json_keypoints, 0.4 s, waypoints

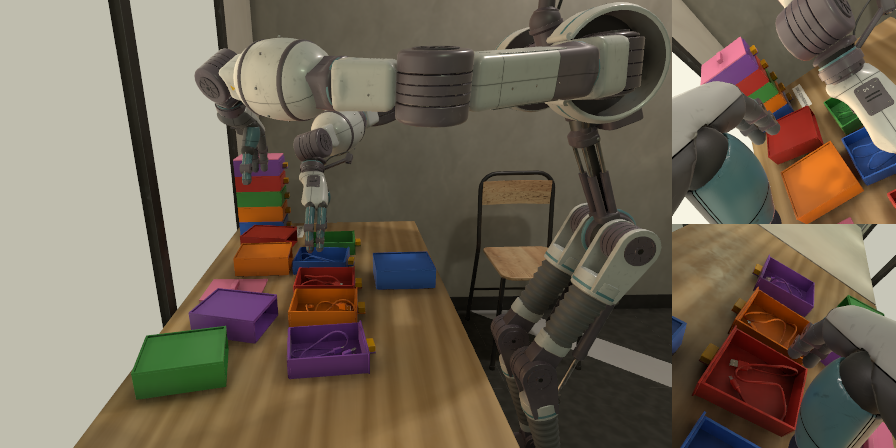R 670 90 122, -1 -1 -100, 6 100 -1, 119, tips 22 -23 146, 29 137 150, 6 137 151. L 819 139 305, 0 0 -100, 2 100 0, 119, tips 21 23 147, 30 -136 150, 6 -137 151. Base. Camera 589 1196 509, 3 -95 -31, -100 -3 -3
{"right": {"points": [671.1, 90.3, 241.8, 665.9, 20.3, 122.2, 673.9, 159.0, 121.4], "thumb": [21.8, -23.2, 146.4], "index": [29.4, 136.7, 149.8], "middle": [5.7, 137.5, 150.6]}, "left": {"points": [819.1, 139.7, 425.1, 819.8, 208.9, 305.0, 817.6, 69.9, 305.3], "thumb": [21.3, 22.8, 146.9], "index": [29.6, -136.3, 149.7], "middle": [5.7, -136.5, 150.8]}, "base": [0.0, 0.0, 0.000]}

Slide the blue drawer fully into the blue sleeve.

{"right": {"points": [669.5, -2.1, 243.1, 661.3, -72.2, 123.7, 673.5, 66.3, 122.5], "thumb": [21.9, -21.2, 148.0], "index": [30.4, 136.1, 150.0], "middle": [5.7, 135.9, 150.9]}, "left": {"points": [819.2, 139.5, 425.2, 819.9, 208.8, 305.1, 817.6, 69.8, 305.3], "thumb": [21.3, 20.3, 148.7], "index": [29.6, -134.9, 151.0], "middle": [5.7, -135.0, 151.2]}, "base": [0.1, -0.1, 0.000]}
